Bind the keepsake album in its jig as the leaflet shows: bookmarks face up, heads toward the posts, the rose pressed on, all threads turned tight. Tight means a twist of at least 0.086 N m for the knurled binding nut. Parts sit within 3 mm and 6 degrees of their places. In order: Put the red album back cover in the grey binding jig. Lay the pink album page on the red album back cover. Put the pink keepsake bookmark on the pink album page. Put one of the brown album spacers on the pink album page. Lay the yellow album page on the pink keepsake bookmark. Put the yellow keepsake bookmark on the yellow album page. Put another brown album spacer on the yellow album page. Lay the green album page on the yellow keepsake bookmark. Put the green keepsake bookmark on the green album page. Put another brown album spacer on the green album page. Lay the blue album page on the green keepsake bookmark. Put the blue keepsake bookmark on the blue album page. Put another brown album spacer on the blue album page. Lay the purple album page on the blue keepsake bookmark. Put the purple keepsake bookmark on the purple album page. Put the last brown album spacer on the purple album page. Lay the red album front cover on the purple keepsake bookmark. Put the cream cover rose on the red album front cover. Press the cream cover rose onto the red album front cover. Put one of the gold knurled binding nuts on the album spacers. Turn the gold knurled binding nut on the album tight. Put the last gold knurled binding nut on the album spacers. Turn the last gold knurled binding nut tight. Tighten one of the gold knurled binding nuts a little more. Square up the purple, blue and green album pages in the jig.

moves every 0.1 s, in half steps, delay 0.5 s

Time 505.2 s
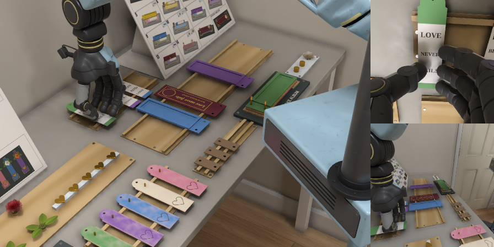C536 R441702537499600500554500584014t500480676i530517678m500517678r470517678e501549483

R577476549500478500500
R602484563500472500500
R622492572498466500500
R631498576498462498500
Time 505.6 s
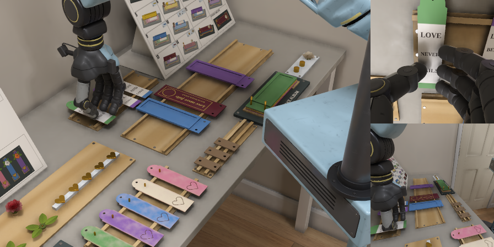C536 R441699537499600500553500585014t500480676i530517678m500517678r470517678e503546484

R634500575500460498500
R630500570500460500500e566472566
R628498566500460500500
R624500560500460500500
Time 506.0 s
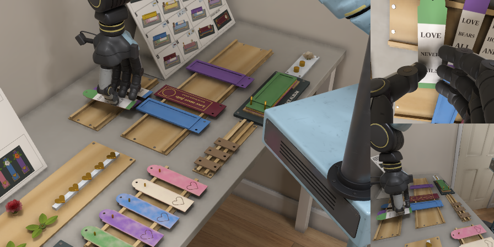C536 R456695546499600500540500591014t500480676i530517678m500517678r470517678e510540491

R621500556500460500500
R619500554500460498500
R617500547500460498500
R614500541500458500500
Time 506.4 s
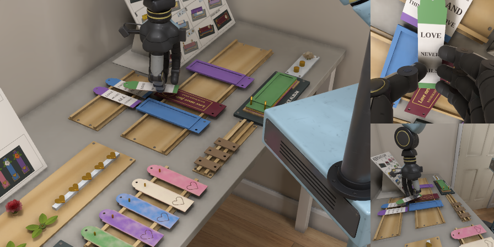C536 R483695562499600500513500599014t500480676i530517678m500517678r470517678e525533506

R614498535498456500500
R615500525498454498500
R610500511500452498500
R597500490500452500500
